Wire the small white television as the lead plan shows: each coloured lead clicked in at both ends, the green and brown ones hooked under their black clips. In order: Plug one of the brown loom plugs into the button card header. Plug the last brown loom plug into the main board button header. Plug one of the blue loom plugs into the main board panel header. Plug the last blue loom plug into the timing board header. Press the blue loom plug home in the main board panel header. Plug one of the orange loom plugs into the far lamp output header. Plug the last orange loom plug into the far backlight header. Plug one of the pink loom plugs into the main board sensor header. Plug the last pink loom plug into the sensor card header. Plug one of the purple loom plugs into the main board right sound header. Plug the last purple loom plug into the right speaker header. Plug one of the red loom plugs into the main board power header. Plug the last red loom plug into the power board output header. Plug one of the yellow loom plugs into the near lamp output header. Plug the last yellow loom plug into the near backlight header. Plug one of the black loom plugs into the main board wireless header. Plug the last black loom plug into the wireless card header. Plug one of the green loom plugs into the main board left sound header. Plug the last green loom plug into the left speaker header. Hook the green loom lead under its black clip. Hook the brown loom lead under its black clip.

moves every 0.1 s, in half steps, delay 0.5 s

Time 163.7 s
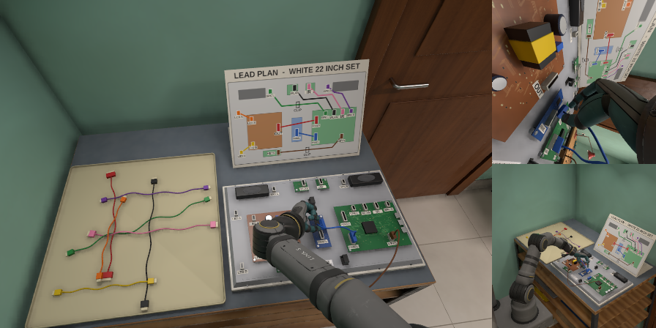C554 R543673325574567495507500600007t513525604i513553605m505537563e546600244

hold
Rt500505500i500496500
hold
Rt500505500i500495500
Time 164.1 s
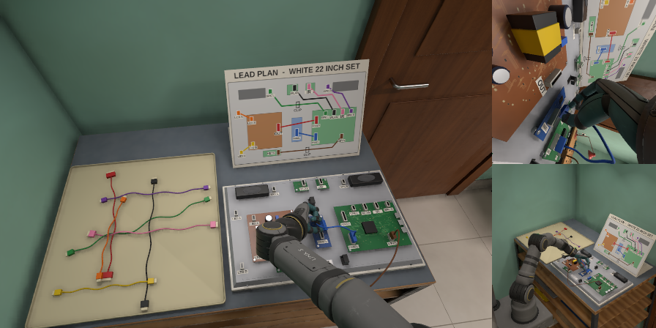C554 R545675325574567495507500600007t513525604i513553605m505537563e546600245

Rt500505500i501495500
Rt500505500i501495500
Rt500505500i501495500
Rt500505500i501495500
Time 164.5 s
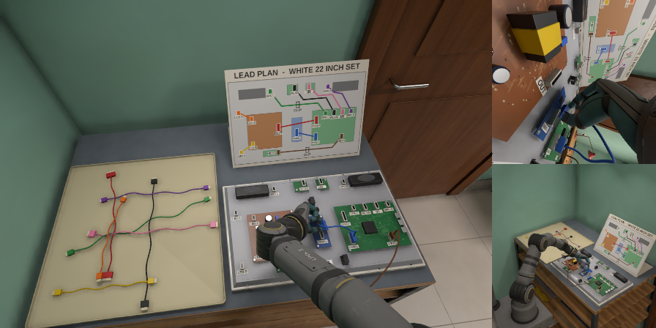C554 R545675325574567495507500600005t513527605i513552605m505537563e546600245

Rt500505500i501495499
Rt500506500i501493498
Rt500507499i500497499
Rt501508497i501494498m500500499
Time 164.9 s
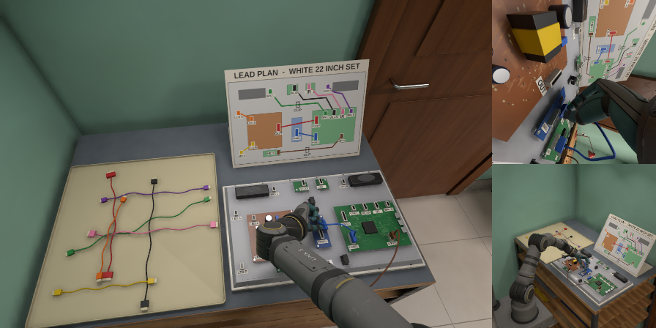C554 R545675325574567495507500600000t513533605i514546606m505537563e546600245

Rt501514495i501489495m500500497
Rt502516494i502486494
Rt503516495m500500497
Rm500500497
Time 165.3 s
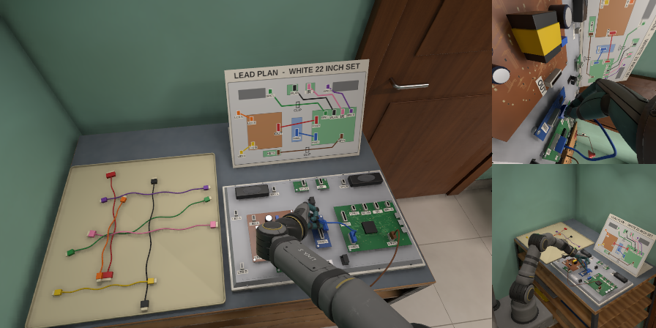C554 R545675325574567495507500600000t512534606i515542605m505537563e546600245

Rt504515495
Rm500500497
hold
Rm501500497
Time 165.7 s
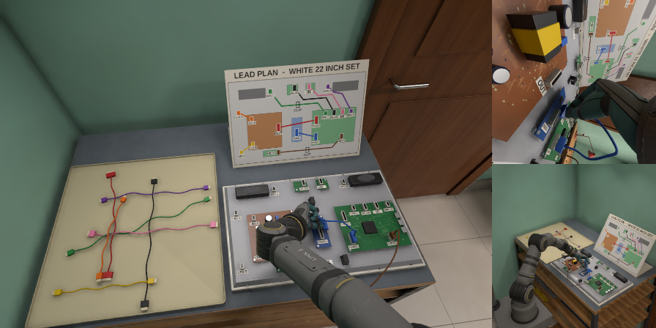C554 R545675325574567495507500600000t510535605i514542605m505537560e546600245

hold
Rm500500498
Rm500501498
hold
hold
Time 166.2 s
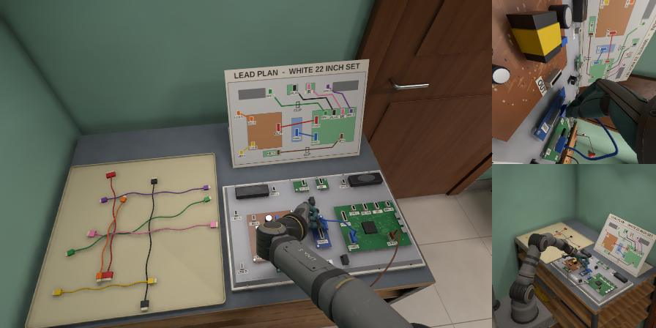C554 R545675325574567495507500600000t510536605i514542605m505537556e546600245

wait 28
R500492500
R500484500
R498478501
R498478501
R500484500
hold
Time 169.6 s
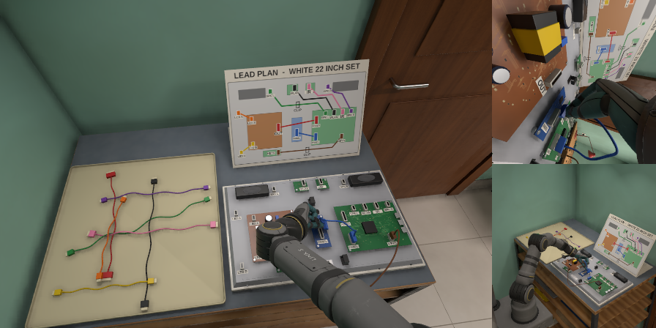C554 R545675325574567495507500600000t510536605i514542605m506538553e546600245

hold
hold
hold
hold
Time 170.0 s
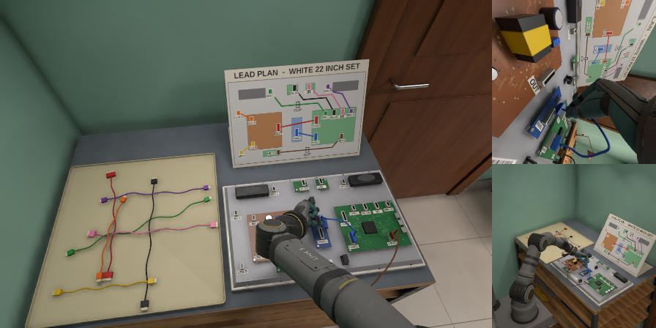C554 R544672325574567495507500600000t510536605i514542605m506538553e547599244

hold
Rt504511497i502489496
Rt503499500i500502500m500498503
Rt503487500i498516501m500499507
Rt502483499i498517500m500499508
Rt501482499i498518500
Rm500500502
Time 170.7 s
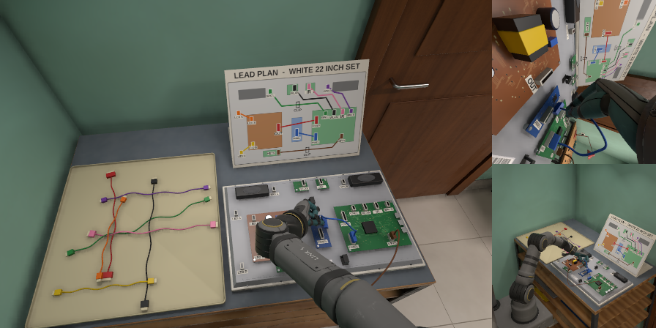C554 R544671325574567495507500600000t510536605i514542605m506538553e547598243

Rm500500502
hold
hold
Rt500499500
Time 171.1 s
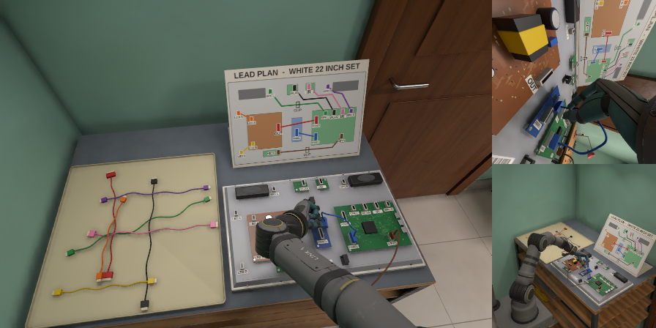C554 R544671325574567495507500600004t513527605i514553606m506536559e547598243

hold
hold
hold
hold
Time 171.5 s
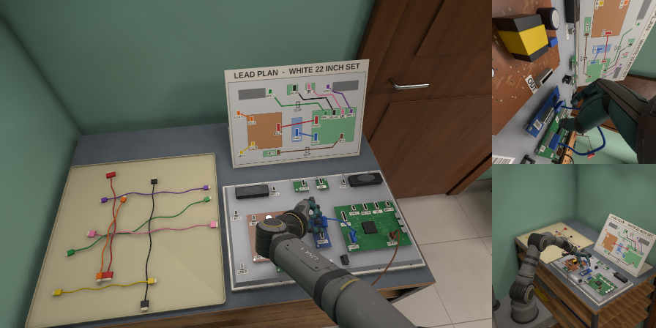C554 R544671325574567495507500600021t513516605i513563606m506536562e547598243

R503508505507500493500
R505516509514500489500
R505524511521498485500
R506524510521498485500
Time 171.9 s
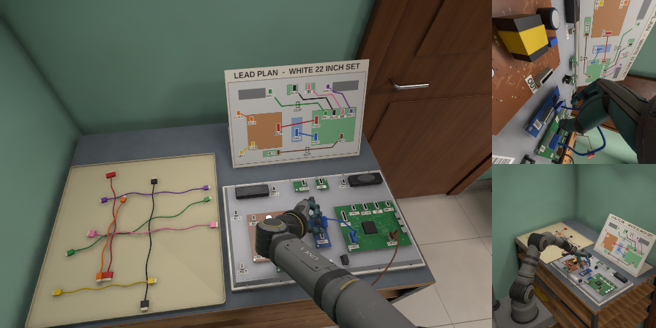C554 R544671325574567495507500600022t513515605i513563606m506536563e547598243

R505518509
R503508505509500495500
R501502502503500498500
hold
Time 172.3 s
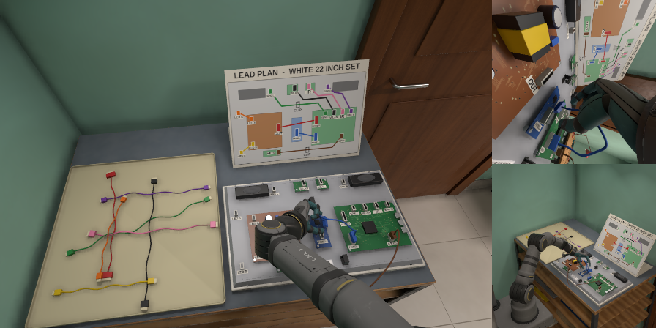C554 R545672325577564498507495600022t513515605i513563606m506536563e545600244

hold
R503500501
hold
hold
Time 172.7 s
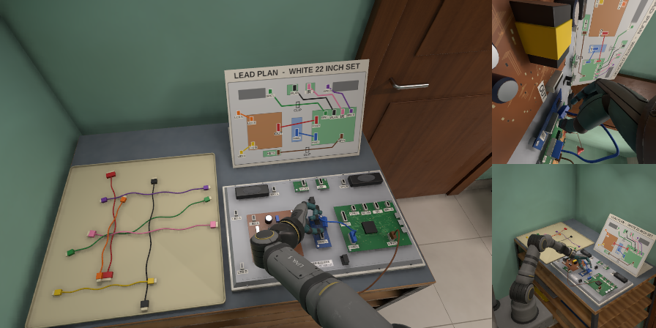C554 R545675327580560503505487599022t513515605i513563606m506536563e542603245

R503500501
hold
hold
hold
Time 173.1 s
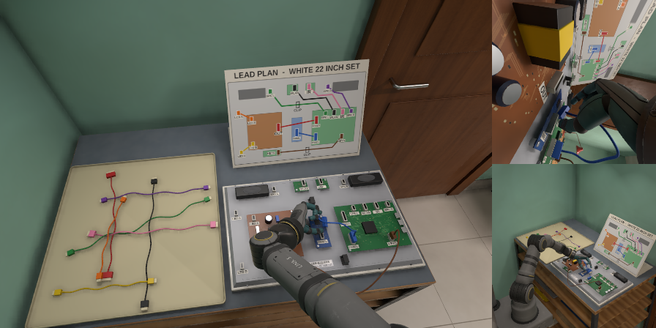C554 R545675327580559504505486599022t513515605i513563606m506536563e542603245

hold
hold
hold
hold
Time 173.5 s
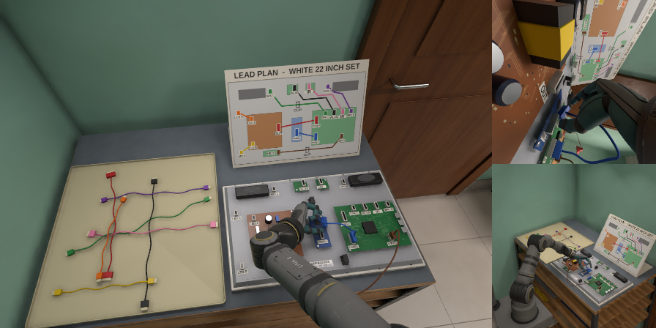C554 R545675327580559504505486599022t513515605i513563606m506536563e542603245

R500498500
hold
hold
R504496500499492510500
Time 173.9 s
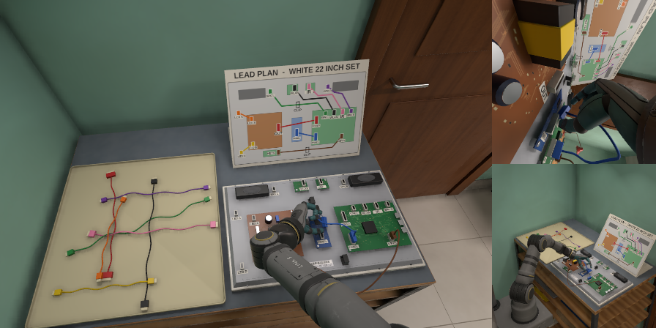C554 R545675327580559504505486599022t513515605i513563606m506536563e542603245

R509494499498484520500
R513492499496476528500
R512494497496474531500
R513496499498476527500
R511500498497482523500
R512504500
R510510501
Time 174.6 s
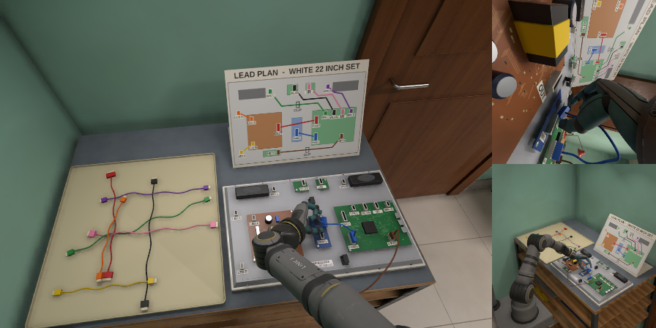C554 R546675327576564508501487599022t513515605i513563606m506536563e546598242

R508512502499498503500
R508512502
R507508503
R504504502
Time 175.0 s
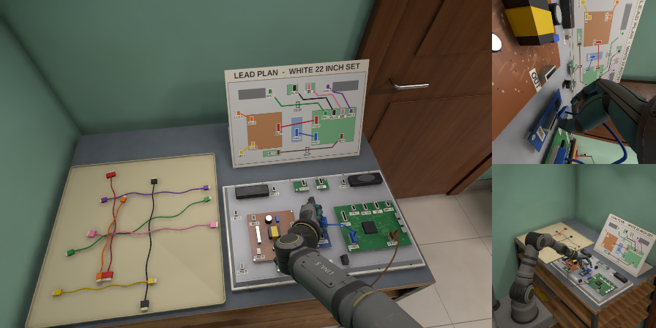C554 R547675327565575516490487599022t513515605i513563606m506536563e551593239

hold
hold
Rt500503500i500496500
Rt500506500i500494500
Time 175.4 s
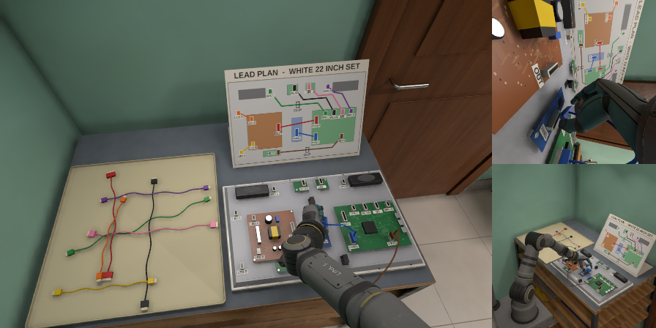C554 R548676327563576516489488599022t513515605i513563606m506536563e551593239

Ri500493500
Rt500505500i500493500
Rt500500499i500497500
Rt501505499i501493498m500500499
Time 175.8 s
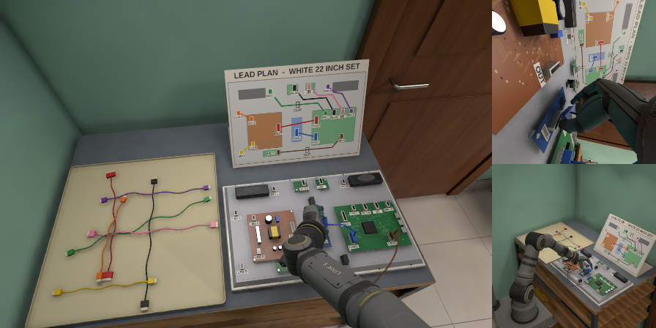C554 R548677327563576516489488599022t513515605i513563606m506536563e551593239

Rt501511498i502488497m500500497
Rt501514497i502487496
Rm500500497
Rm500500497
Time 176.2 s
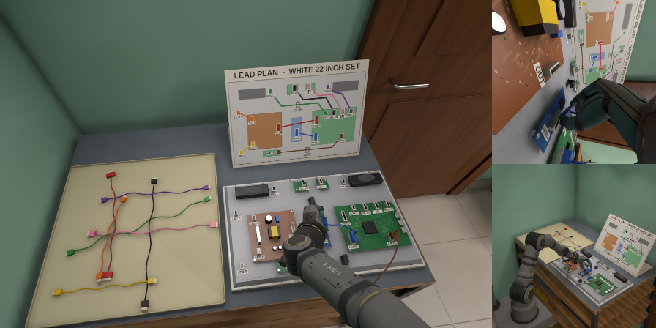C554 R548677327563576516489488599015t513520605i513558606m506536563e551593239

Rt500504499
Rt499493503i498507503m500500504
Rt499496503i499505503
Rt499498502i499503503
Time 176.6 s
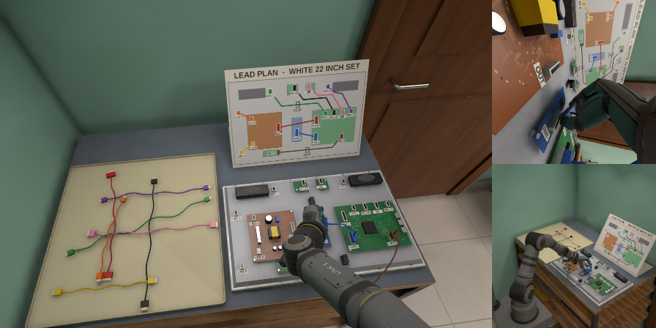C554 R548677327563576516489488599012t513521604i513555605m506536560e551593239

Rt500504501i500498501
Rt500506500i500496500
Rt500506500i501494500
Rt500506500i501494500
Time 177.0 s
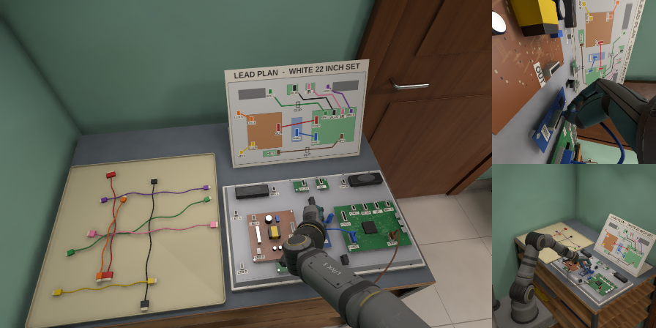C554 R548677327563576516489488599000t513531602i514545603m506536559e551593239

Rt500505500i501494499
Rt500506500i501493498
Rt500507499i500497499
Rt501507497i501494498m500500499
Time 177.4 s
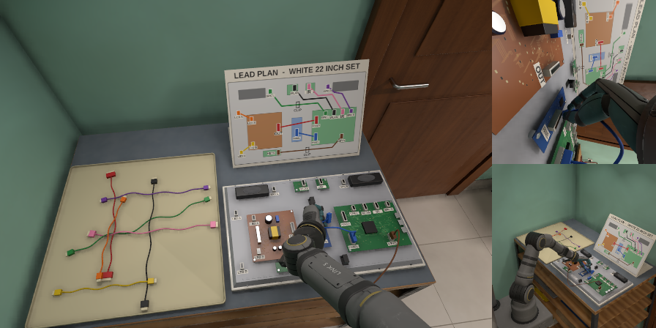C554 R548677327563576516489488599000t513532605i513547606m506536563e551593239

Rt502514496i502489496m500499497
Rt502516494i503486494
Rt502516495
Rm500500497
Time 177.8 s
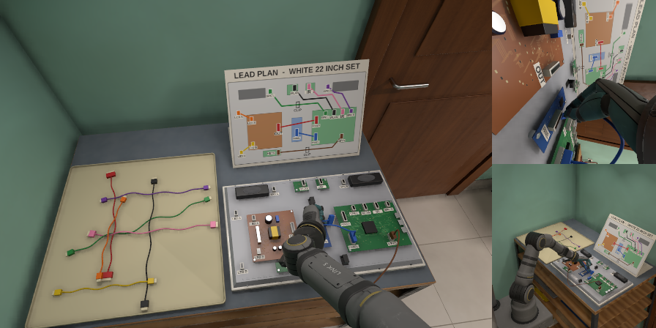C554 R548677327563576516489488599000t512534606i514543605m506537563e551593239

hold
Rt504517495
hold
hold
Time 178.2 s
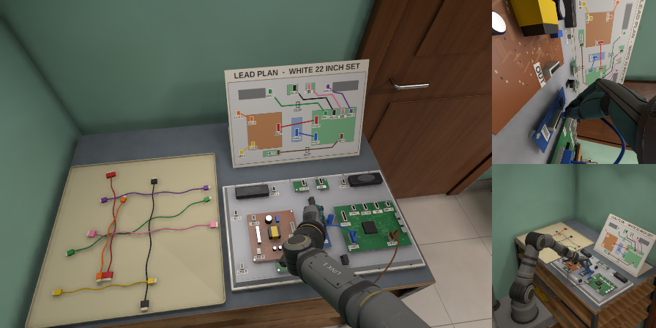C554 R548677327563576516489488599000t510535606i514540605m505537562e551593239

Rm500500497
hold
R497496499t505513496i502491496m500499498
R489492497t504501499i500501499m500498499
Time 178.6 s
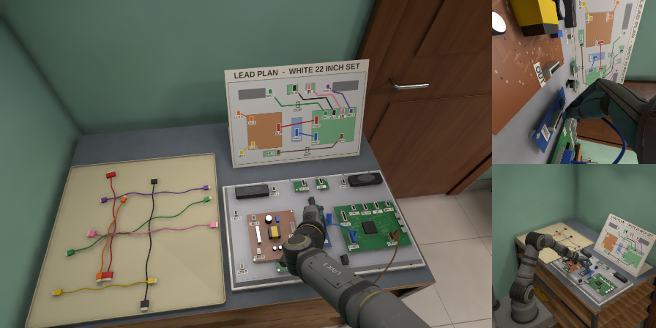C554 R548677327563576516489488599000t509535605i514540604m505539561e551593239

R483486496t504491500i498511501m500497501
R479484496t504489499i497513501
R475480497i498511501m500498502
R466476495t501495499
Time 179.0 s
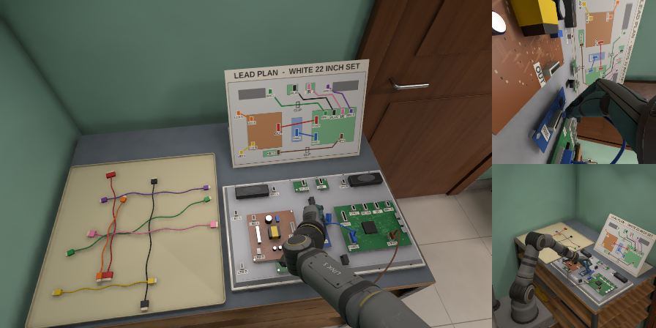C554 R548677327563576516489488599000t508535605i514539604m505540561e551593239

R460472496
R457470496
R456468497
R455468495
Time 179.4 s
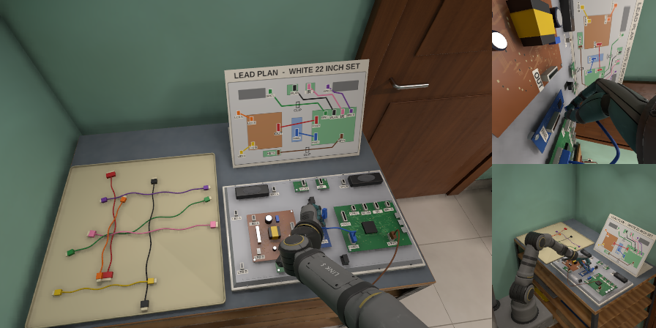C554 R546675327563576516489488599000t512530605i514548605m505538562e551593239

R453464496
R452458494
R452454494
R452450494
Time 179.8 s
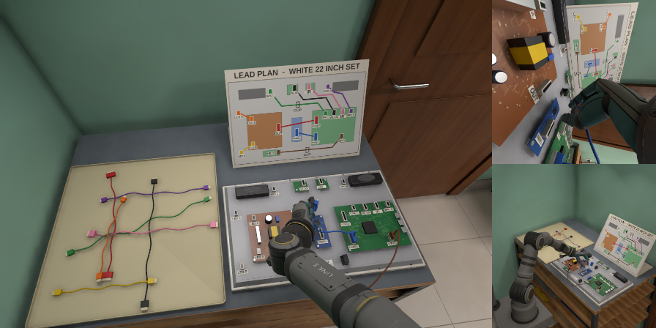C554 R540671326563576517489488599007t513526604i513553606m505537563e550593238

R462460495
R477474497
hold
hold
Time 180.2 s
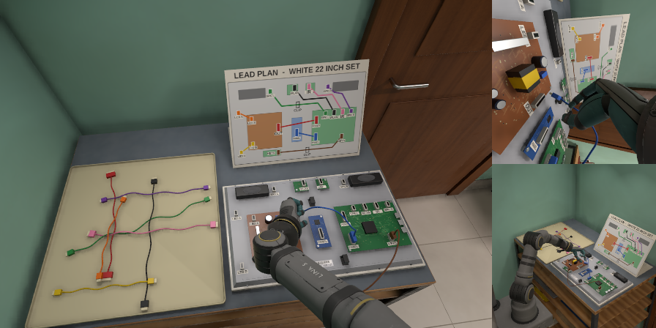C554 R531664325563576516489488599007t513525604i513553606m505536563e549593237

hold
hold
hold
hold
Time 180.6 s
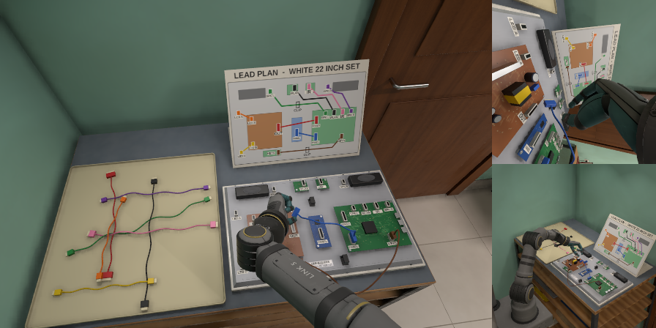C554 R525659324563576516489488599007t513525604i513553606m505536563e548593236

hold
hold
R503502505505510509500t500494501i500505500
R506506510510522517500t500489501i500510500
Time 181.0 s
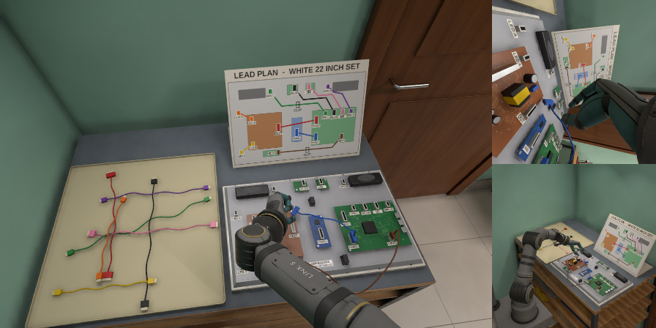C554 R525658325563576516489488599007t513525604i513553606m505536563e548593236

R508510514512530523500
R509512515513534525500t500494500
R508510516514534527500
R508510516514534527500
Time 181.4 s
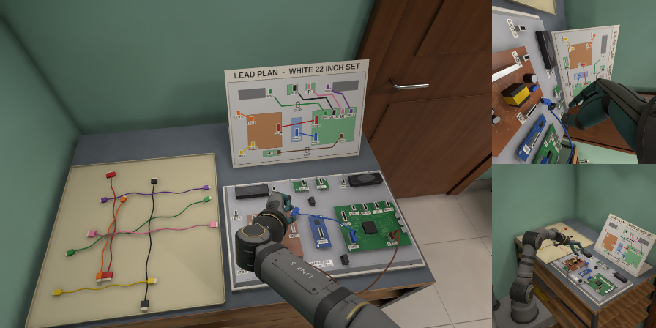C554 R525658325563576516489488599007t513525604i513553606m505536563e548593236

R509510515514534527500
R510512517514534527500
R510512517516534526500
R510512517516534526500
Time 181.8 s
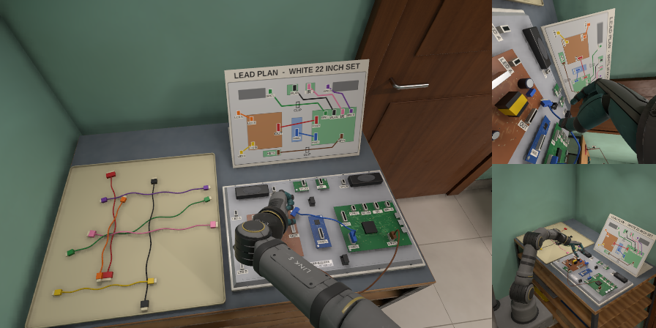C554 R525660326555582512507480598022t513516605i513563606m505536563e546595239

R509512518516534526500
R510514517514534527500
R510516517513532525500
R512520516512530523500
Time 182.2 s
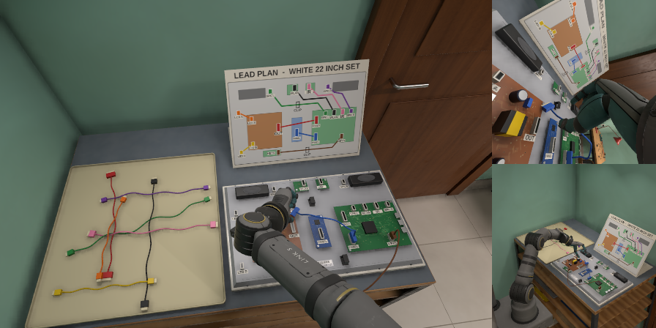C554 R526662329546588510527476593022t513515605i513563606m505536563e545597241

R513530513508520516500
R512536509505512509500
R510528505
hold
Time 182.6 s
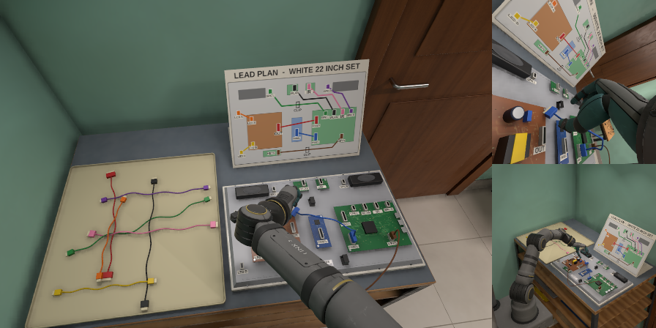C554 R527664331534593510548473583022t513515605i513563606m505536563e544600243

R503504501
hold
hold
hold
